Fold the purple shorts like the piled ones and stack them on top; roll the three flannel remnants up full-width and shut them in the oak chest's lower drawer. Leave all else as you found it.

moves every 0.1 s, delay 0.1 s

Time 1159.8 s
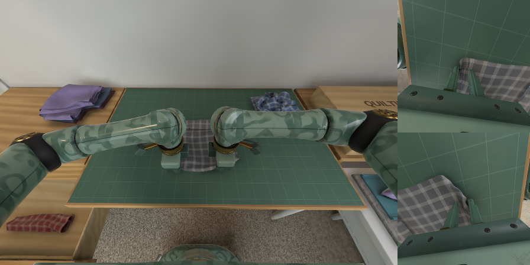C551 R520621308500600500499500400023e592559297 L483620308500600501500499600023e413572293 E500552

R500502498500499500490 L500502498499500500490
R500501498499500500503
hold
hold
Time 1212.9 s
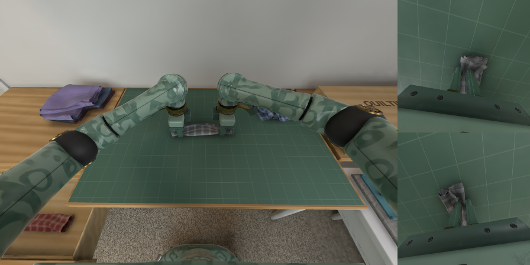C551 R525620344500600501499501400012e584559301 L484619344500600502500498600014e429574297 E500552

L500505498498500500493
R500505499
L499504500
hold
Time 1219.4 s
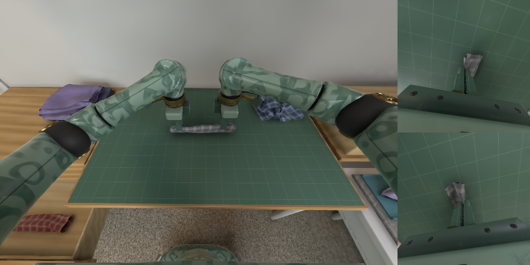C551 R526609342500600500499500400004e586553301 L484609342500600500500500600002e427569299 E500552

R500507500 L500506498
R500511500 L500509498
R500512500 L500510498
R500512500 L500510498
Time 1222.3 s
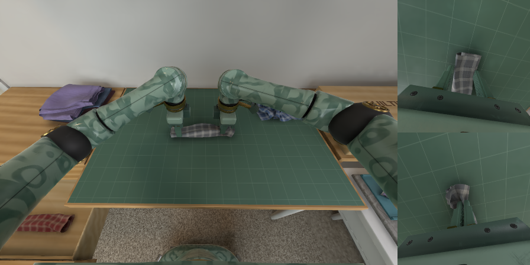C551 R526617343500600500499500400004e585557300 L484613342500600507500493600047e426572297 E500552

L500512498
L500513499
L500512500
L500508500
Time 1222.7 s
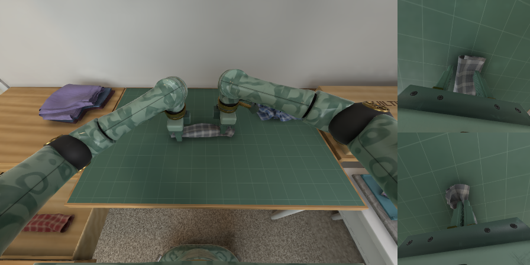C551 R526617343500600500499500400004e585557300 L483618341500599510500490599047e425577295 E500552

hold
L500502499500500500500
hold
L500502499500500500494
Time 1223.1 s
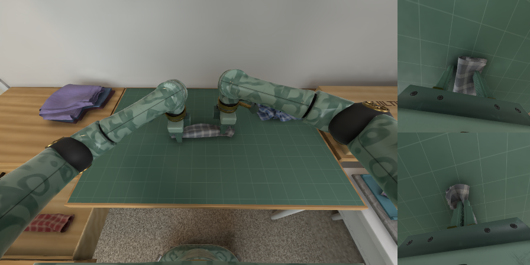C551 R526617343500600500499500400004e585557301 L483619342500599511500489599047e426578294 E500552

L500502500499500500500
L501502500498500500492
L501502501
L500502501498500500490
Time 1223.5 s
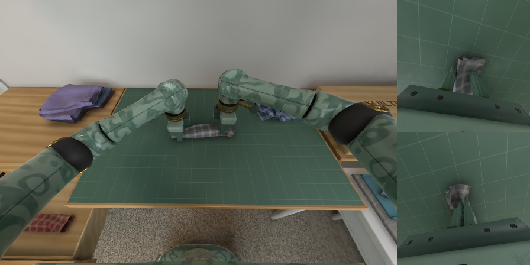C551 R526617343500600500499500400004e585557301 L483619342500599510500490599034e426577294 E500552

L500502501498500500490
L500502500498500500493
L500503501498500500500
L500503502498500500491
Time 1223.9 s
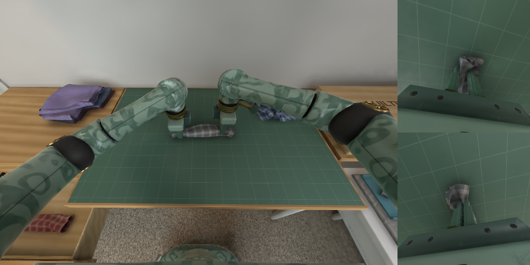C551 R526617343500600500499500400004e585557301 L483619343500600509500491600019e427577295 E500552

L500503502498500500491
L499504502498500500494
L499504502498500501494
L498505502
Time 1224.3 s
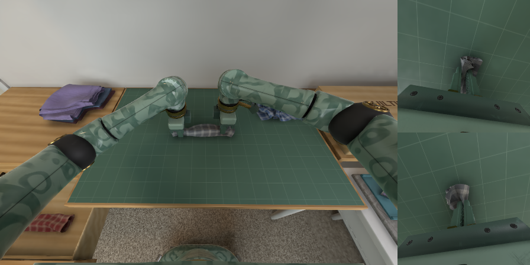C551 R526617343500600500499500400004e585557301 L484619343501600507500493600008e428576296 E500552

hold
hold
R500495500 L498497499
R500489499 L498489498498500501500
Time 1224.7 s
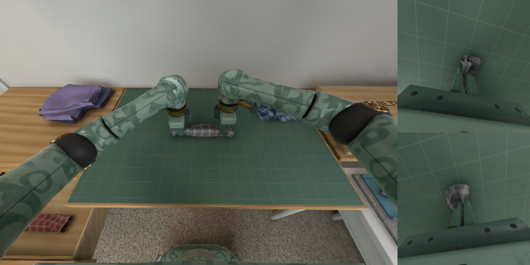C551 R525617343500600500499500400004e585557301 L484619344500600505500495600007e428576296 E500552

R500485499 L498483497497500500500
R500484498 L499480496497500500500
R500485498 L500479496497500500500
R500486498 L500481497
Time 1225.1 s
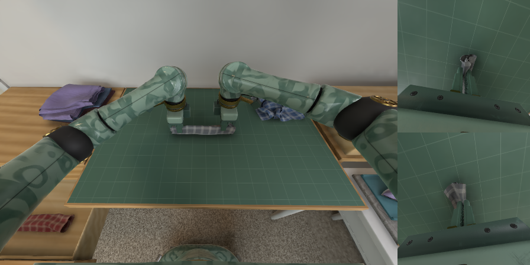C551 R526611342500600500499500400004e586554301 L484612342500600502500498600007e427572298 E500552

L499488499
R500497499 L499495499499500500500
hold
hold
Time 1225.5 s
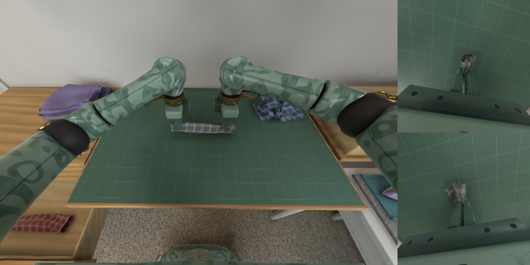C551 R526608342500600500499500400004e586552301 L484608342500600500500500600007e427568299 E500552

hold
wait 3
R501491493 L500492493
R500483486 L500484486
R500479483 L500479482
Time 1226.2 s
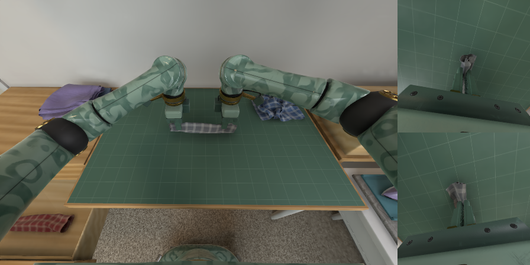C551 R526606340500600501499501400004e587551301 L484606340500600500500500600007e426567299 E500552

R500480482 L499479482
R500480483 L500480483
R500480483 L500481483e493486502
R501482480 L500482480e493487501
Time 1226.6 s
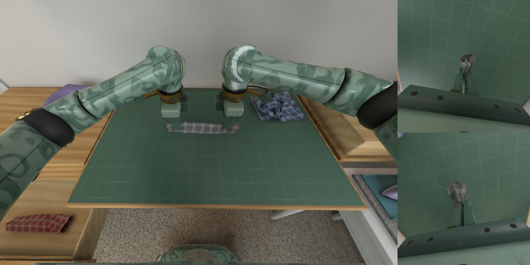C551 R526598333500600501499501400004e591545301 L484597333500600501500499600007e421561301 E500552

R500485477 L499484477e491487501
R500487475 L499486475e491487501
R500487476 L499487475
R500486476 L500486475
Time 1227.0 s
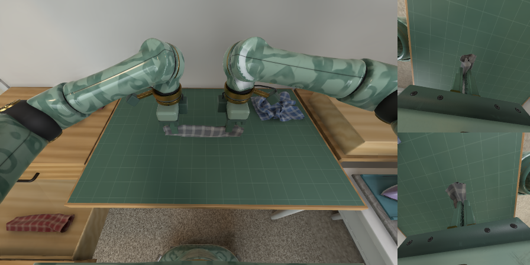C551 R526592324500600501499501400004e594540300 L484591324500600501500499600007e418556301 E500552

R500486475 L500486475
R500486475 L500487476499500501500
R500488477 L500487477
R500492485 L500491485
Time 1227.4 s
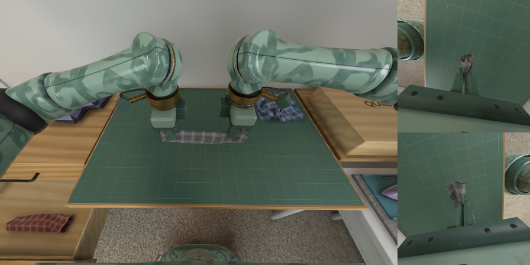C551 R526586314500600501499501400004e597535299 L484586314500600501500499600007e415549301 E500552

hold
hold
hold
hold
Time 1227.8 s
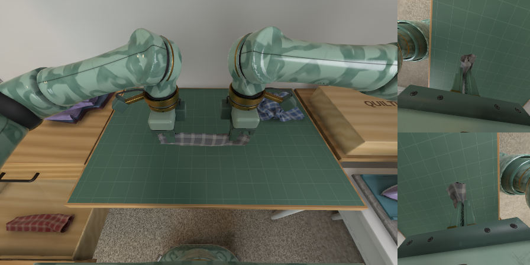C551 R526585312500600500499500400004e597533298 L484584312500600500500500600007e414547302 E500552

hold
hold
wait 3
B499501500
B496507500
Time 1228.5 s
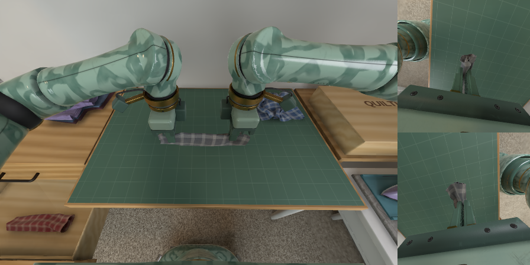C551 R526585312500600500499500400004e597533298 L484584312500600500500500600007e414547302 E500552

B492515500
B488523500
B484530500
B480536500
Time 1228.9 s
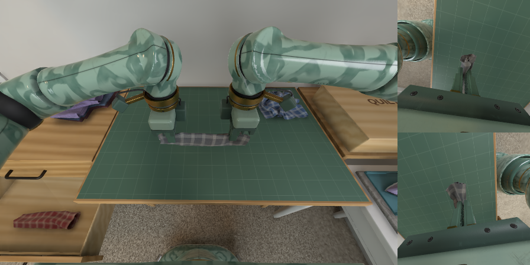C551 R525585312500600500499500400004e599533299 L484584312500600500500500600007e416547302 E500552

B477542500
B476546501
B475548501
B474548500
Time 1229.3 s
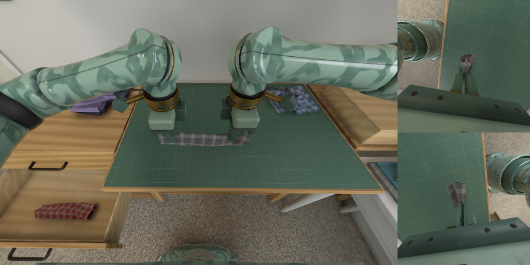C551 R526585312500600500499500400004e600533300 L484584312500600500500500600007e417547303 E500552

B474547500
R501499499 B476545500
B478541501
L500500500 B481536500
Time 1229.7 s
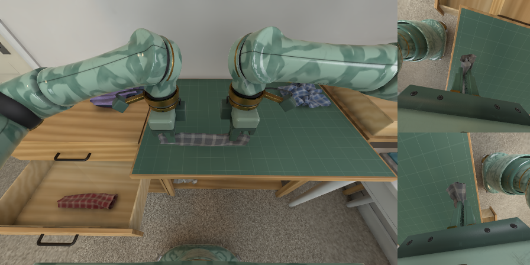C551 R526584312500600500499500400004e600533300 L484584312500600500500500600007e417547303 E500552

B484529500
B489521500
B493513500
hold
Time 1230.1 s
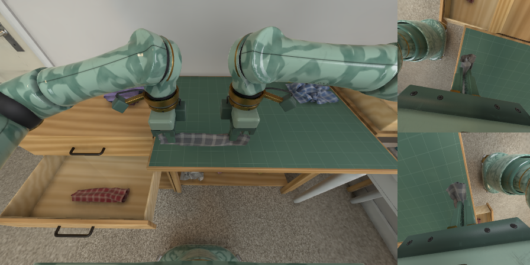C551 R526584312500600500499500400004e598533299 L484584312500600500500500600007e415547302 E500552

B499505500
B500510501
B500518500
B500526500
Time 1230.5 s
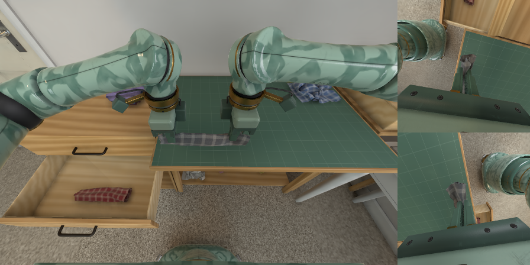C551 R525585312500600500499500400004e598533298 L483584312499600500500500600007e415547302 E500552

B500534500
B500540500
B500545500
B500551500
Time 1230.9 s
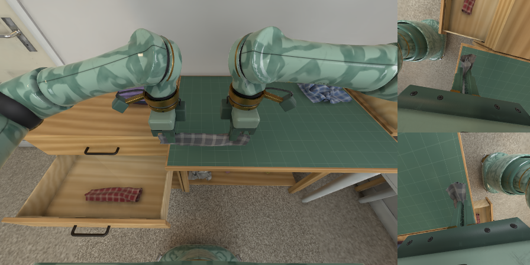C551 R526585312500600500499500400004e599533298 L484584312500600500500500600007e416547302 E500552

B500555500
B500559500
B500563500
B500566500
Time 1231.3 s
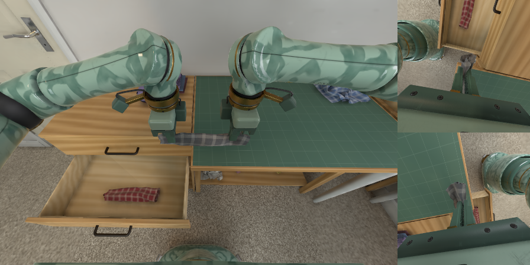C551 R526585312500600500499500400004e600533298 L484584312500600500500500600007e417547302 E500552

B500568500
B500568500
B500567500
B500566500
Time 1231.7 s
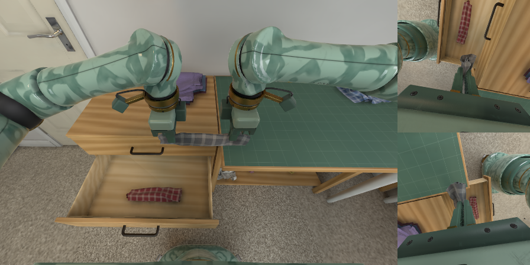C551 R526585312500600500499500400004e601533298 L484584312500600500500500600007e418547302 E500552

B500564500
B500562500
B500559500
B500554500
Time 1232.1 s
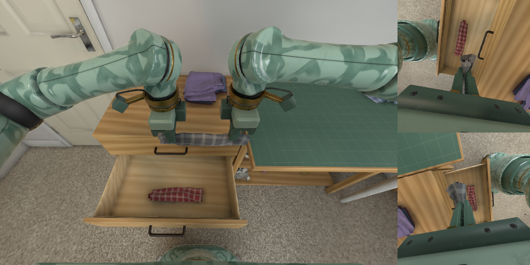C551 R526585312500600500499500400004e601533298 L484584312500600500500500600007e418547302 E500552

B500549500
B500544500
B500538500
B500531500
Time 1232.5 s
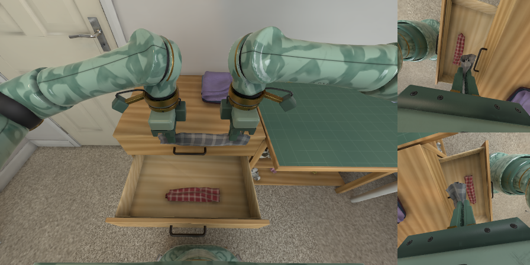C551 R526585312500600500499500400004e599533298 L484584312500600500500500600007e417547302 E500552

B500524500
B500516500
B500508500
hold
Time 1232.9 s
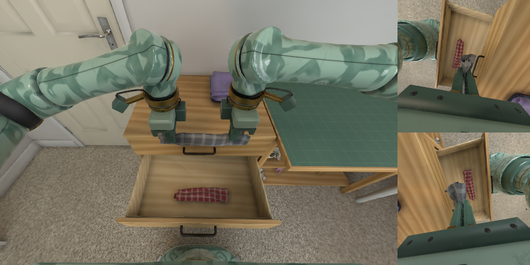C551 R526585312500600500499500400004e598533298 L484584312500600500500500600007e415547302 E500552

hold
hold
hold
R500513496 L500513496
